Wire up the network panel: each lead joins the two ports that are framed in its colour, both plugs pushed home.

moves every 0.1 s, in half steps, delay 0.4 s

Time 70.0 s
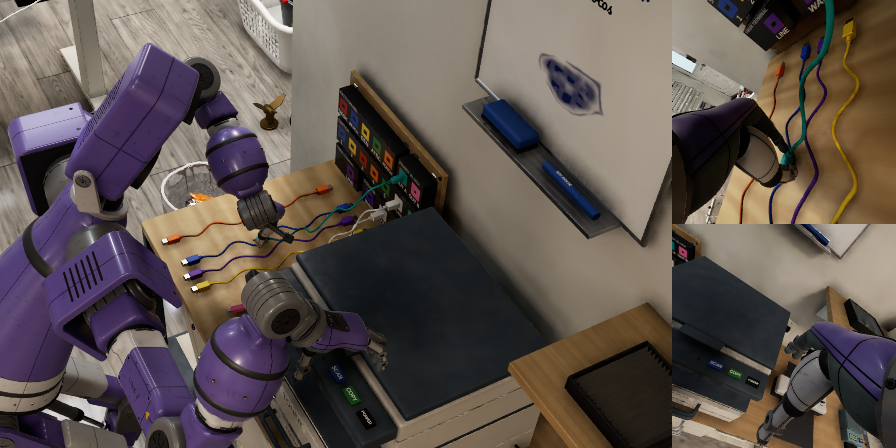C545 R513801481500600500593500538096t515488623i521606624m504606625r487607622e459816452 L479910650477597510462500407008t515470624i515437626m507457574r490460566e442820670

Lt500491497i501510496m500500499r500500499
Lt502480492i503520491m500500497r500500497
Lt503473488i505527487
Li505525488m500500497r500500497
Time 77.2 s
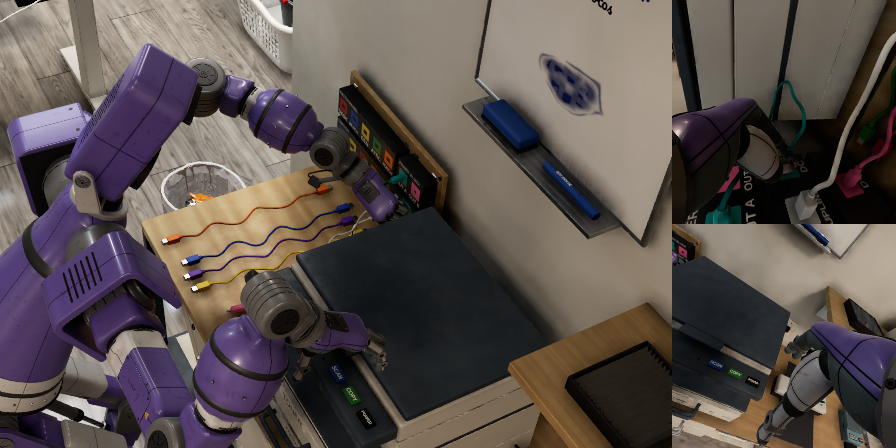C545 R513801480500600500593500538096t515488623i521606624m504606625r487607622e459816452 L552874630566571524466500594000t519462623i516441626m507455562r490456556e447818665

hold
hold
L506500508502490499500
L505500504502482499500
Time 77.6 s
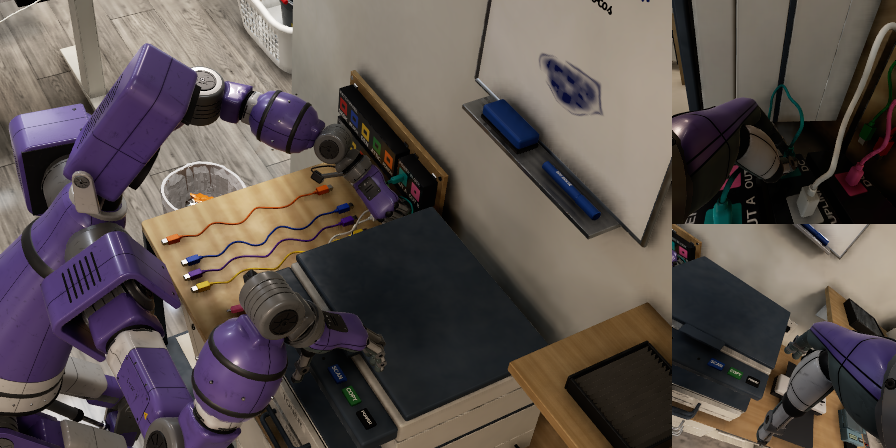C545 R513801480500600500593500538096t515488623i521606624m504606625r487607622e459816452 L553874631567571520471500596000t520462623i516441626m507455562r490456556e447823665

L503500501502478499500
L503500501502478499500
L500500500500480500500i505529486
L498500501500486500500t500479492i504524489m500500502r500501501e512446476
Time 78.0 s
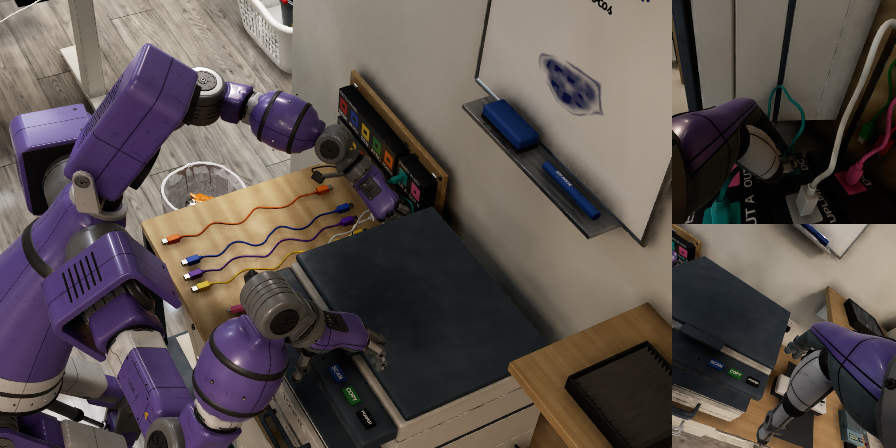C545 R513801480500600500593500538096t515488623i521606624m504606625r487607622e459816452 L552874630566571522468500595000t520462623i516441626m507455562r490456556e447820665

L498500501t498493497i501510495m500500504r500502505
Lt498506500i499495499m499501509r500503509
Lt498509501i499492500m499501505r500501507
Lt498509501i499492500r500501507
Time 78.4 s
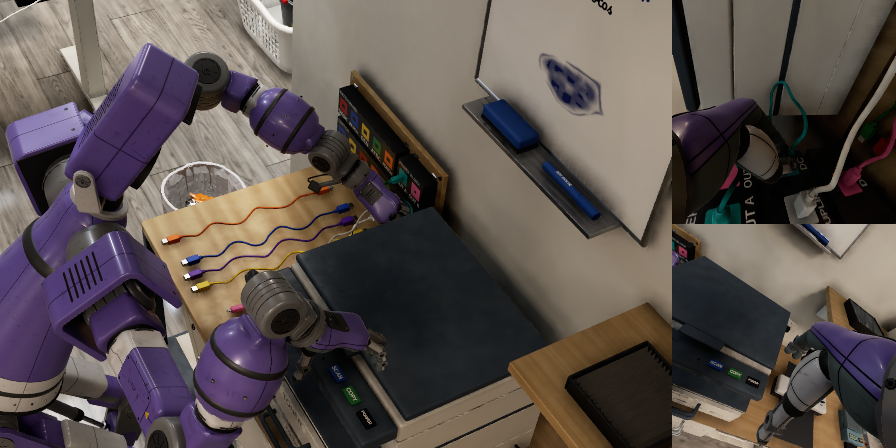C545 R513801481500600500593500538096t515488623i521606624m504606625r487607622e459816452 L552874630563571531456500590000t518463623i516442626m507455562r490456556e449810662

Lm500500502
Lt500501500i500499500r500500504
Lm500500502
Lm500500502r500500501
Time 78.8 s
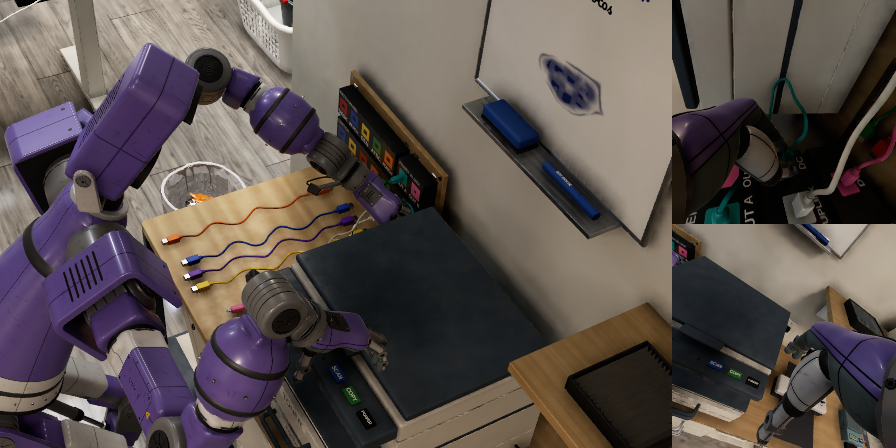C545 R513801481500600500593500538096t515488623i521606624m504606625r487607622e460816453 L552874631563571533454500589009t515470624i515436625m506456570r490459564e450807660

Lm500500502
Lm500500502r500500499
hold
Lt500501500i500499500r499500499
L493486490497498504500
L479468477497496506500r500500499e489490513
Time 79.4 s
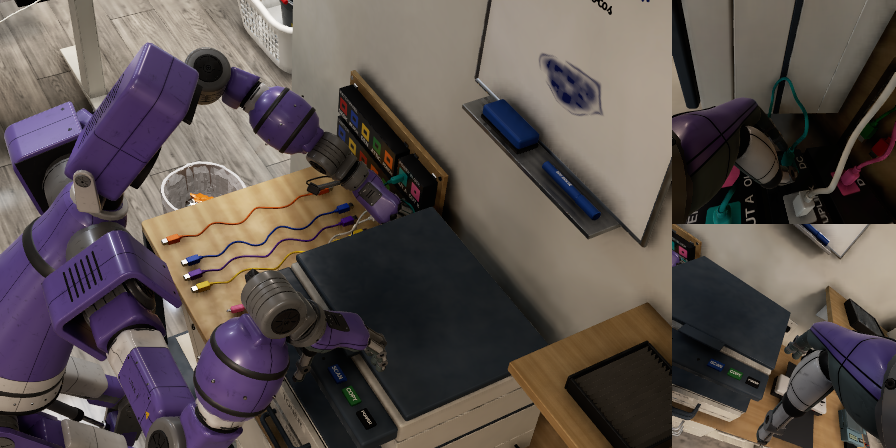C545 R513801481500600500593500538096t515488623i521606624m504606625r487607622e460816453 L552874630563571533454500589013t515473624i515433625m506457574r490460567e450807660

L477460458494492514500e494480501
L486470440492490523500
L479484427489488531500
L458496430487486539500
L428504437482486546500
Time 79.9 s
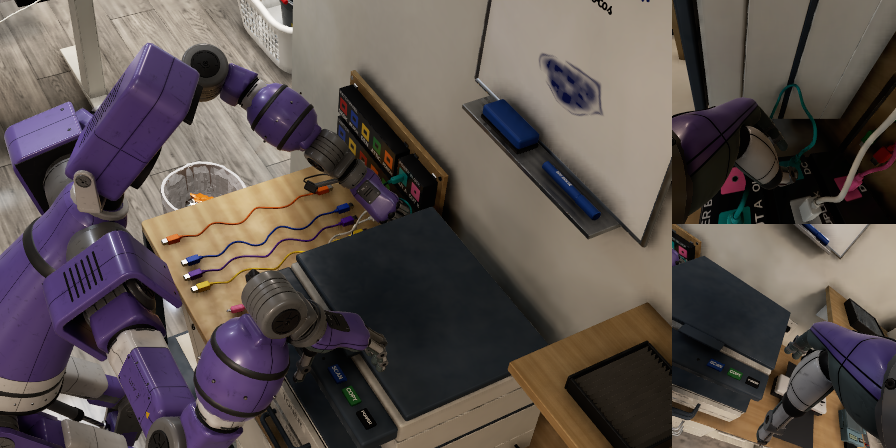C545 R513801481500600500593500538096t515488623i521606624m504606625r487607622e459816452 L549869626558575533451500587014t515474624i515432625m506457574r490460566e448804661

L403512450481488549500e490488507
L391518461479492554500e486496516
L393524469475496559500e491520521
L399532477470502559500e492544527
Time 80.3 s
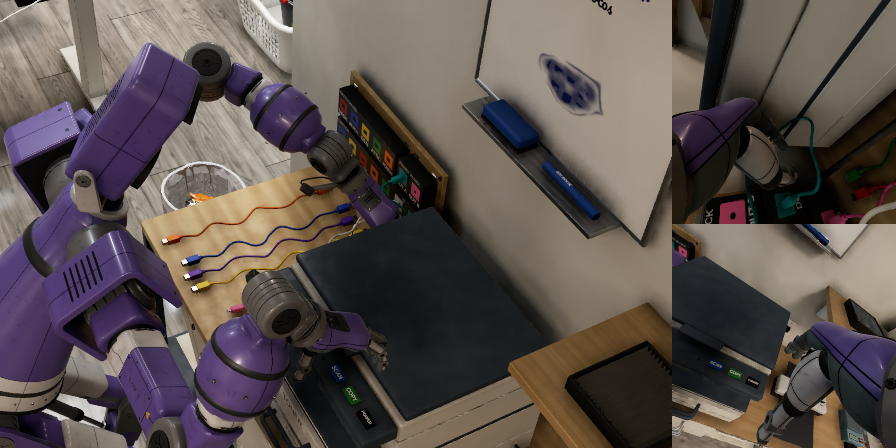C545 R513801481500600500593500538096t515488623i521606624m504606625r487607622e460816453 L542868613538588530445495583014t515474624i515432625m506457574r490460566e451801656

L404542486468506558500e489560531
L405556496467508556500e487576532
L403570504464512556500e487590527
L405578512463514549500e480594526
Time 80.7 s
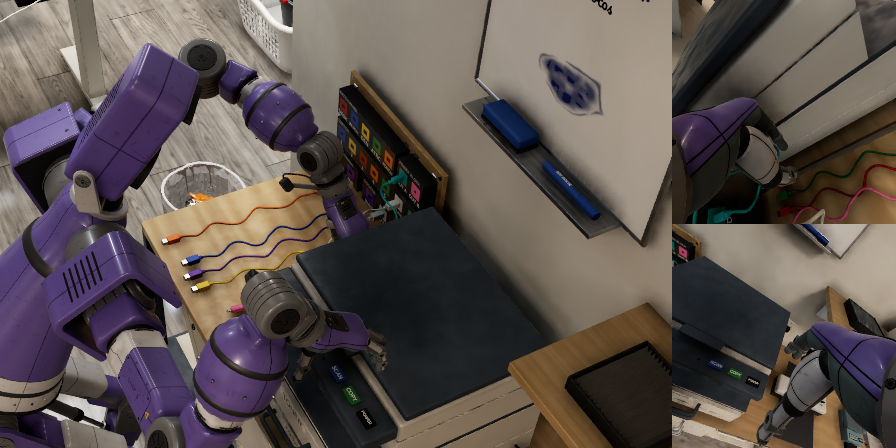C545 R513801481500600500593500538096t515488623i521606624m504606625r487607622e459816452 L519872605500599516444487582014t515474624i515432625m506457574r490460566e449801659

L406584516464514542500e476596522
L414586514469512535500e474592516
L432570509475510525500e480572506
L450562504483508516500e487552500
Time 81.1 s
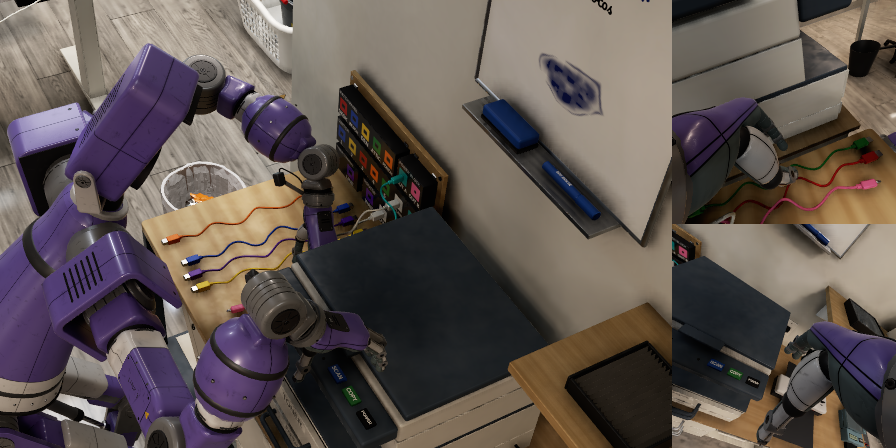C545 R513801481500600500593500538096t515488623i521606624m504606625r487607622e460816453 L495886603459591491457489590014t515474624i515432625m506457574r490460566e446820666

L468556499493504508500
L481540499
hold
L500502500500500500500
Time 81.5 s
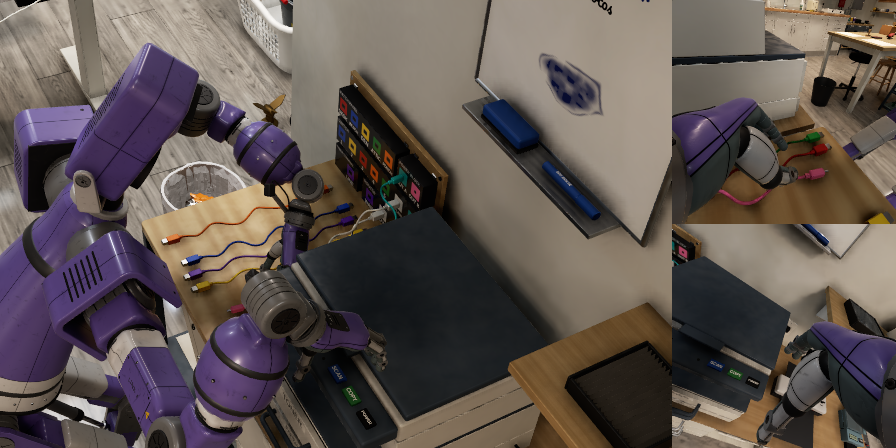C545 R513801481500600500593500538096t515488623i521606624m504606625r487607622e459816452 L479901605441578478465500594014t515474624i515432625m506457574r490460566e441836668

hold
L500500500
L486506496502500492500
L468512487508500480500
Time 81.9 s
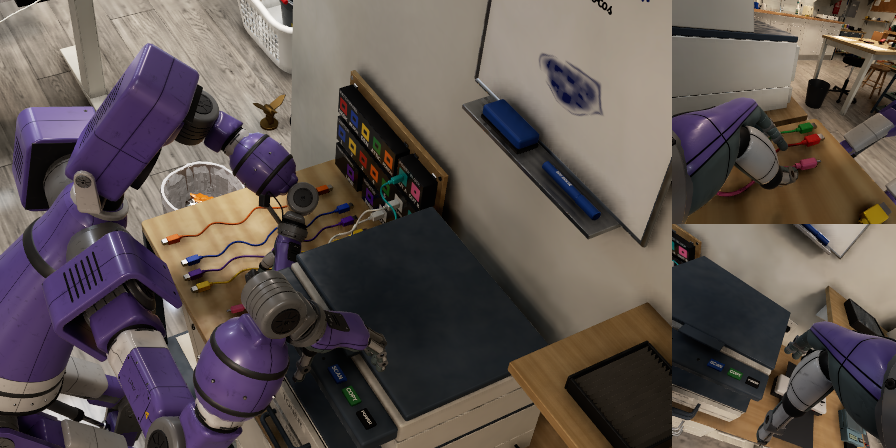C545 R513801481500600500593500538096t515488623i521606624m504606625r487607622e459816452 L476906604440577478466500594014t515474624i515432625m506457574r490460566e441839668

L460514485508500477500
L468516487506500481500
L480520492503500489500
L488524495
L495518498
